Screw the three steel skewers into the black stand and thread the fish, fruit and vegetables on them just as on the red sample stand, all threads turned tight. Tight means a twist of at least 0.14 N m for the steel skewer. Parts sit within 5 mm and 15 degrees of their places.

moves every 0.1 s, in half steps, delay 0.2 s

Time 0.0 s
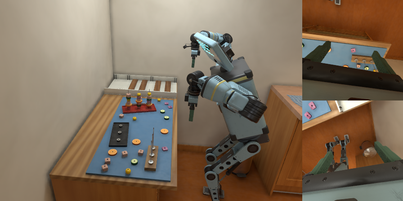C527 R589648705500600500521500598110e658603739 L557662521500600501480501402110e616626475

hold
B504502502
B516506507
B530512514
B542518519
B549521522
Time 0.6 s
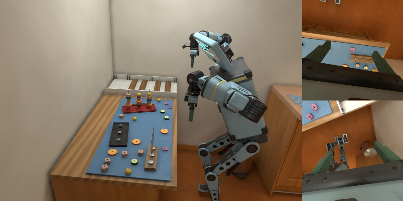C527 R585647703499600500519500598110e654603739 L555662519499600500481500402110e614626474

B550521523
B545519521
B535515516
B522509510
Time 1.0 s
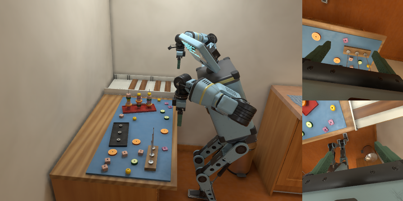C527 R552648692500600500512500599110e618603733 L535663507500600501489501401110e599626466

hold
hold
hold
hold
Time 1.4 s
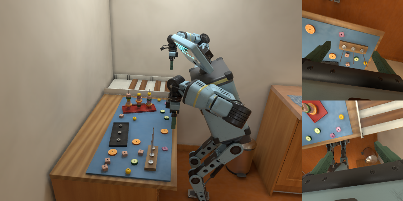C527 R545648689500600501510499599110e609603731 L531663503500600501490501400110e595626464

hold
hold
hold
hold
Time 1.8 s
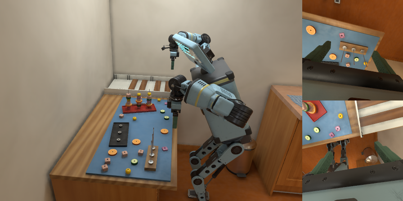C527 R545648689500600500510500599110e610603731 L532663504500600501490501400110e596626464

hold
hold
R514500505
R534500511
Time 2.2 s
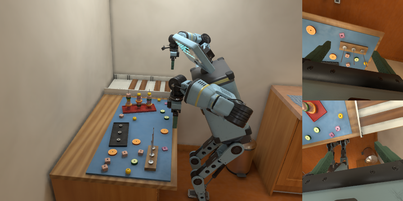C527 R545648690500600500510500599110e610603731 L532662504500600501490501400110e595626464

R556500517
R572500523
R584500527
R585502528
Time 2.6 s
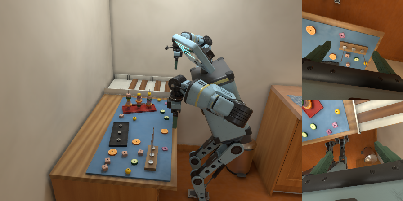C527 R554648692499600500511500599110e615608735 L532662504500600501490501400110e595626464

R571502525
R551500518501498498500
R541500514e514540512
R542500512e533522501
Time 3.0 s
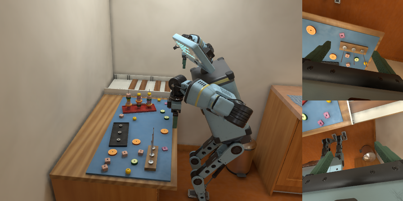C527 R571648699499600500510500599110e623628744 L532662504500600501490501400110e595626464

R547498516e560506488
R553498518e580498475
R553500518e588500468
R546500515e576500468
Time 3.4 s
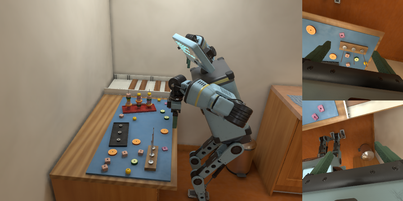C527 R581648702499600501510500599110e635631742 L532662504500600501490501400110e595626464

R535500512e558500472
R519500508e531498483
Re512498494
hold
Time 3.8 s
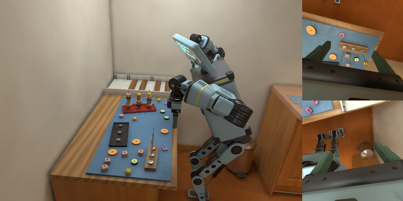C527 R589648705499600500511500599110e646632738 L532662504500600501490501400110e595626464

hold
hold
L498500499
L494500498501500503500
L485500497500498507500
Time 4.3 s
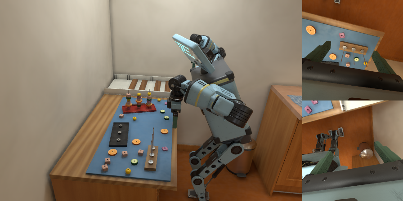C527 R589648705499600501510499599110e648631737 L532662504500600501490501400110e595626464

L477498494501496513500
L471498492500496517500e507506497
L464496489500496522500e506504499
L455494488499496526500e507508497
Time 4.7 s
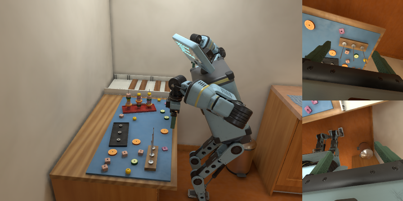C527 R589648705500600501510499599110e648631737 L527662502491600501493500400110e596627463

L445490484501496530500e505512496
L440484481500496534500e506514495
L436478477498494538500e506516495
L431470474498496542500e506518495
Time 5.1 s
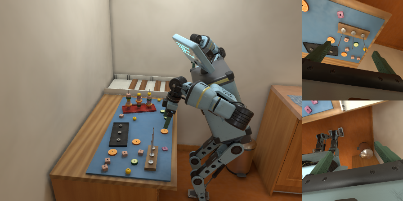C527 R589648705499600501510499599110e648631737 L516660498470595500496498400110e597629462

L427462471495496545500e506518495
L426452470496498548500e506518495
L426444470493500551500e505522493
L430432468491500555500e506520495
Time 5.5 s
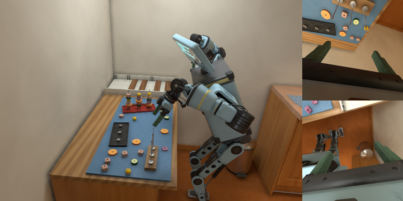C527 R589648705499600501510499599110e648631737 L502654493444583496500495400110e598632462

L434420469490502556500e503522495
L439412472486504559500e501522496
L446404477482506561500e499524494
L457398482479508561500e499526494
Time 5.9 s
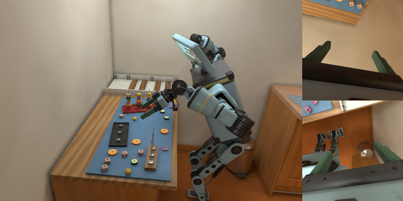C527 R589648705499600501510499599110e648631737 L486636485413549491503487401110e598638460

L466392489476510559500e496524495
L478392500473514559500e495522497
L486394510468516560500e491526496
L491400523462518559500e481528496
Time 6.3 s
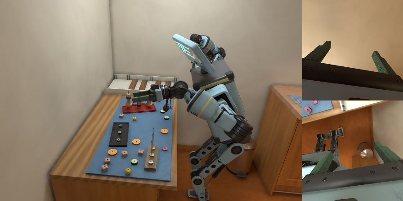C527 R589648705499600501510499599110e648631737 L478613482400506494504470405110e597644459

L499408536457518555500e475526497
L507418549452520555500
L515432562447520551500
L520448573444520549500
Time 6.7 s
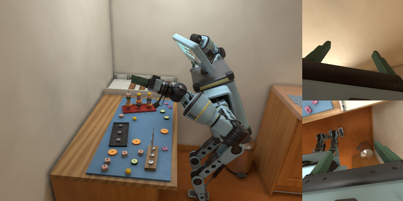C527 R589648705500600501510499599110e648632737 L477593490407466513509444418110e592649458

L523464582442520545500
L523484586440520541500
L523502589437520539500
L522522588434518535500
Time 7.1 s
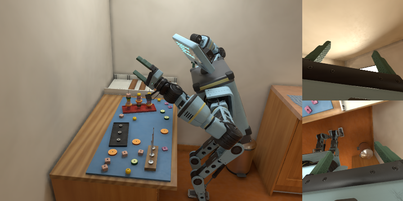C527 R589648705499600501510499599110e648631737 L481586505423451541520421443110e587651459

L517540587432518531500e463502508
Re502498501 L513554580430516527500e465494508
Re500502500 L508568569428514523500e468490507
L505582559425514521500e466492510
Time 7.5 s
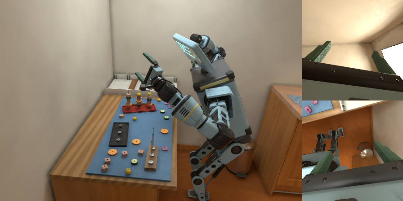C527 R589648705499600501511499599110e648631737 L485593526443467575537408487110e578652460

L500588549424512518500e468488512
Re502500501 L492590529430510513500e473484511
L489588512434506508500e475482512
L487584498435504506500e478482511
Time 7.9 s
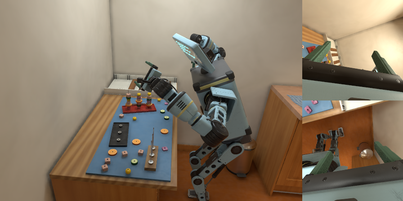C527 R589648705499600501511499599110e648631737 L485612536453506588549419532110e571650462

L486576485436502504500e478478511
L484568474440500502500e480478511
L485562465442498499500
L485554458446496497500
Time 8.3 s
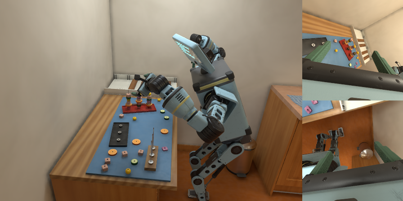C527 R589648705499600501510499599110e648632737 L482629533454545577552444564110e567645464

L488544455451494497500
L490536452455494498500e490482508
L491526450459492496500e493480507
L494518452463492497500e493480507
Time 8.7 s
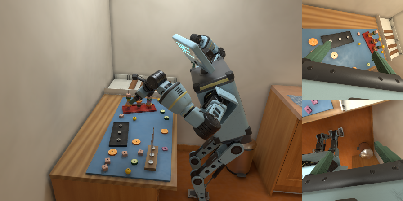C527 R589648705500600501510499599110e648632737 L480638525453568556549468581110e564643466

L495514458469492496500e493484507
L497510462473492496500e497486505
L498506464476494496500
L499502473482494497500
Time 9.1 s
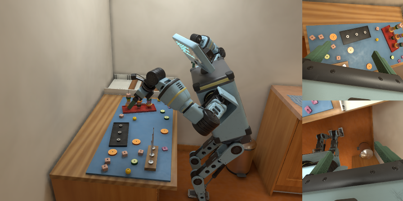C527 R589648705500600501510499599110e648631737 L479642515453582534544488589110e563639467

L499504480487496498500
L499502487491498499500
L500500493496498499500
hold
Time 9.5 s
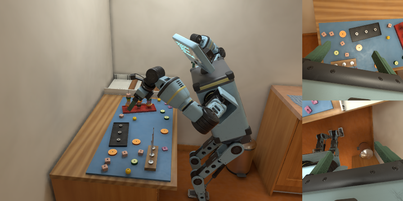C527 R589648705500600501511499599110e648631737 L479643509454586522541499591110e562637468

hold
hold
L509512501496500495460
L519526504494500491460
L530540506491500484460
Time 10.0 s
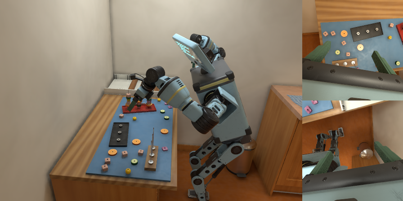C527 R589648705499600501510499599110e648631737 L479643509454587520540500592109e562637468

L539552507490500476460
L546562510489500473469
L551566511488500472500
L552568509486500471500e500502500
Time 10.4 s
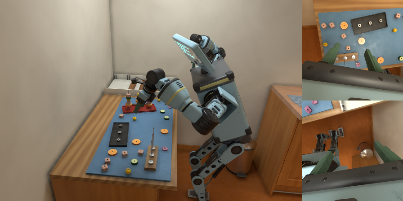C527 R589648705499600501510499599110e648631737 L487652510467593514540500592051e562639467

L552566509487500469500
L550560508489500473500
L541552507490500476500
L531538504493500483500
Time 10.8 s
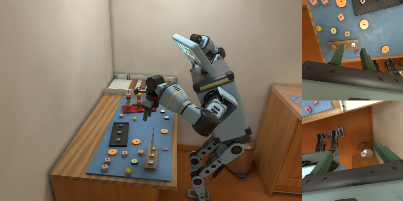C527 R589648705499600501510499599110e648632737 L497665512486599506540500592042e562640467

L521526505494500488500
L510514502497500493500
hold
hold
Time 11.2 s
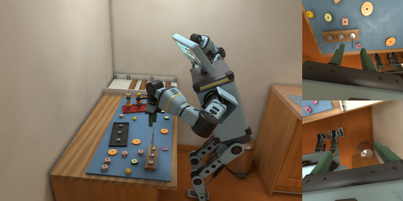C527 R589648705499600501510499599110e648632737 L504674514500600499540501592042e561642467

L501502498500494500480
L501504498500488500500
L504508498500480500500
L504510498500476500500
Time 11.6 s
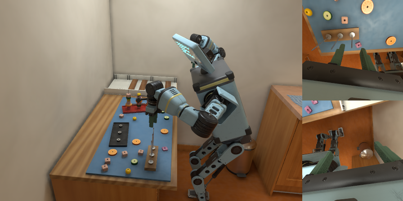C527 R589648705500600501510499599110e648632737 L504675514500600500537500593027e562642467

L502512497500478500500
L501516498500482500500
L503530499500486500500
L501544498500492500500
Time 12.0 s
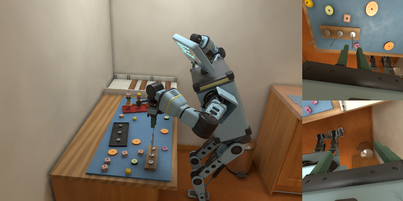C527 R589648705499600501510499599110e648632737 L505677513500600500524500597022e562643467

L500554500
L500558500
L500550500
L500536500502500501500
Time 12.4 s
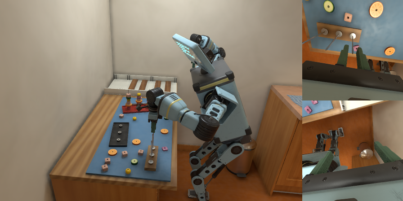C527 R589648705499600501510499599110e648632737 L505686513500600499517501599022e564646465

L500518500
L500506500
hold
L499500502500500500478
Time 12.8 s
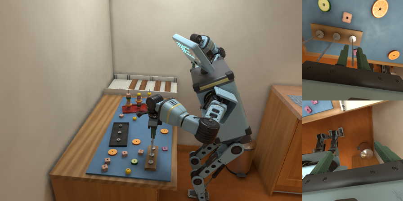C527 R589648705499600501510499599110e648632737 L505694513500600500517500599022e565649465

hold
hold
hold
hold
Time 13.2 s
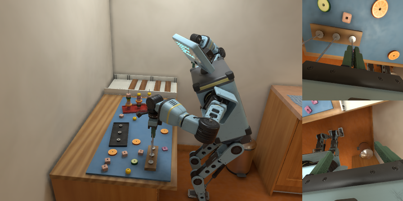C527 R589648705499600501510499599110e648632737 L505694513500600500517500599004e565649465

hold
L500482500
L499462502e497482505
L492454512500494500500
L480458525500488500500
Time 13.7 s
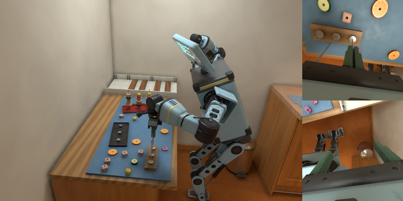C527 R589648705500600501510499599110e648632737 L505691513500600500517500599003e564647465

L464472545498480499500
L449486562500472500500
L443496575500466500500
L442500577500464500500
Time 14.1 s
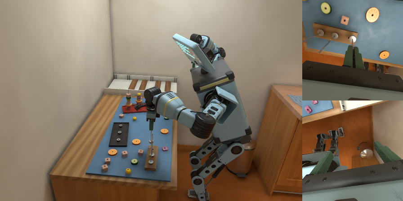C527 R589648705499600501510499599110e648631737 L501684518500600500508500600003e558643469

L441502578500466500500e432474563
L439502577502466501500e437474566
L440500575502464501500
L440502575502464501500
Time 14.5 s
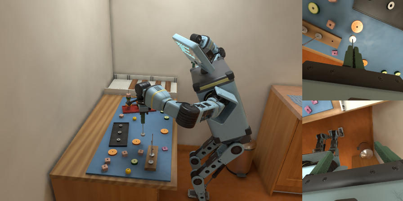C527 R589648705500600501510499599110e648632737 L488684535501600499482501598003e542637481

L439502577500464500500
L438502579500466500500
L440500580500466500500
L442500577502466501500
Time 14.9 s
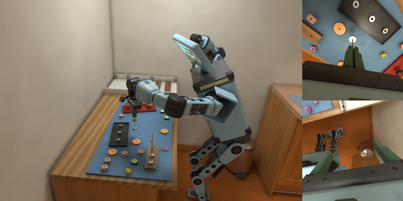C527 R589648705500600501511499599110e648631737 L474684552501600500456501590003e529634498

L444502571501468503500
L448502564499470502500
L461502549500478500500
L476500532500486500500
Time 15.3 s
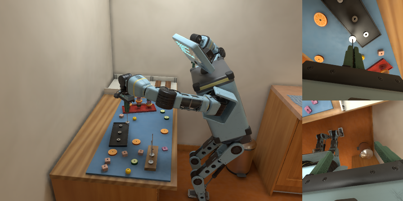C527 R589648705500600501510499599110e648631737 L461685568500600500435500576003e520634518

L488498514502492501500
hold
hold
hold
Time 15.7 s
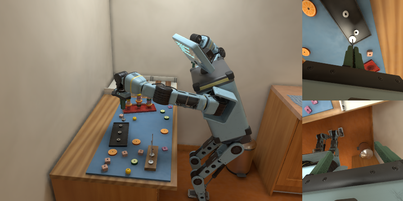C527 R589648705500600501510499599110e648631737 L455685576500600500426500567003e517635529

L487508498
L475518497
L476530496
L484532499
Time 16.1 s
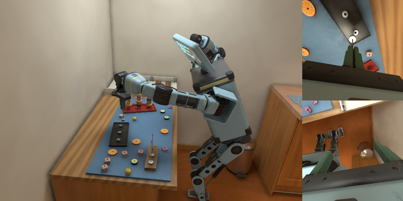C527 R589648705499600501510499599110e648631737 L454685576500600501426500567003e517636530

L494526498
L498516499
L500512500
L500516500
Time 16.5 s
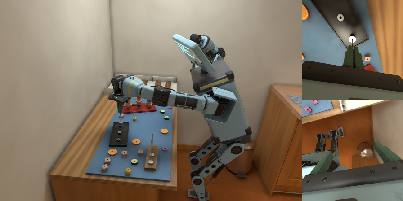C527 R589648705499600501510499599110e648631737 L451692575500600501426500567003e515639532

hold
hold
L498516499498544499500
L498516499500588500500
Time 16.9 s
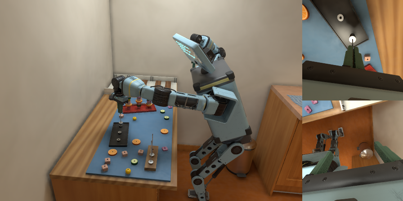C527 R589648705499600501510499599110e648631737 L451692575500600500426500567003e515639532

L498516499500604500500
L500516500499606502500
L501516498497608501500
L499516497498608499500
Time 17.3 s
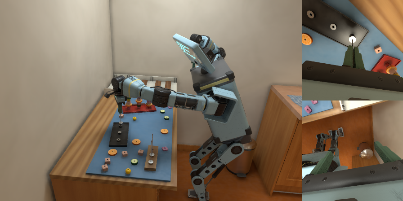C527 R589648705499600501510499599110e648632737 L451692575499600500487500599003e515641532

L499516497498606499500e500504500
L500506500500606500500
L500502500500606500500
L500502500500606500500
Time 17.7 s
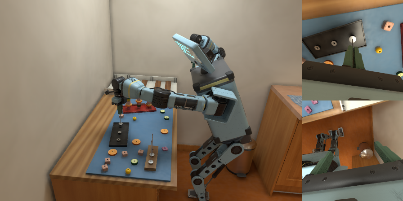C527 R589648705499600501510499599110e648632737 L451694575500600500554500584003e515642532

L500502500500606500500
L500502500500604500500
L500502500502604501500
L498500499501606503500
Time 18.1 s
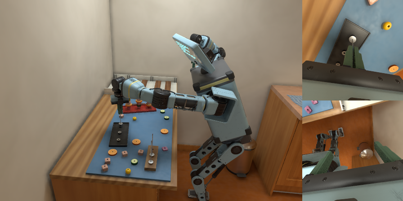C527 R589648705499600501511499599110e648631737 L451694575500600500599500511003e515643532

L497500501501606503500
L497500501501604503500
L497500501501604503500
L497500501501606503500
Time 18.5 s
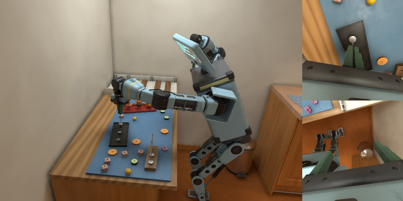C527 R589648705499600501510499599110e648631737 L451694575500600500583500445003e515644532

L497500501501606503500
L497500501501606503500
L497500501501604503500
L497502501502598504510e499496494
